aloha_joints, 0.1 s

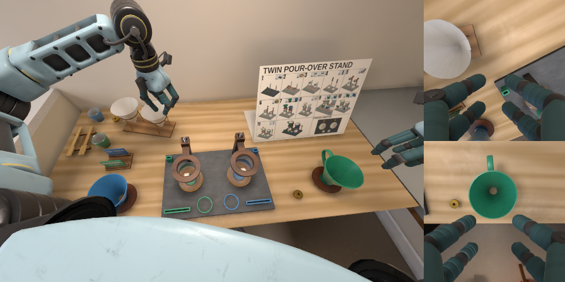R joints 115 90 -95 120 100 -107 104, 362 -381 1020, 0 0 -100, 30 -95 0, 40, tips 19 -28 131, 19 28 131, -19 29 131, -19 -28 131. L joints 93 60 -80 112 -83 101 -49, 433 237 995, 0 -1 -100, -22 -98 1, 20, tips 18 19 131, 19 -17 130, -19 -18 130, -19 17 130. Torso joints 649. Base. Head 12 57. Camera 121 13 1335, 53 11 -84, 20 -98 0
[1.631, 1.051, -1.391, 1.963, -1.448, 1.765, -0.863, 0.18, 0.018, 0.019, 0.131, 0.019, -0.017, 0.130, -0.019, -0.018, 0.130, -0.019, 0.017, 0.130, 2.001, 1.566, -1.656, 2.094, 1.751, -1.861, 1.821, 0.35, 0.019, -0.028, 0.131, 0.019, 0.028, 0.131, -0.019, 0.029, 0.131, -0.019, -0.028, 0.131, 0.649, 0.000, 0.000, 0.000, 0.202, 1.001]

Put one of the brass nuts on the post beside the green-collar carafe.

[1.651, 1.196, -1.419, 1.863, -1.475, 1.779, -0.728, 0.23, 0.018, 0.021, 0.131, 0.019, -0.021, 0.131, -0.019, -0.020, 0.131, -0.019, 0.021, 0.131, 2.001, 1.565, -1.655, 2.094, 1.751, -1.862, 1.822, 0.36, 0.019, -0.028, 0.131, 0.019, 0.028, 0.131, -0.019, 0.029, 0.131, -0.019, -0.028, 0.131, 0.649, 0.000, 0.000, 0.000, 0.202, 1.001]
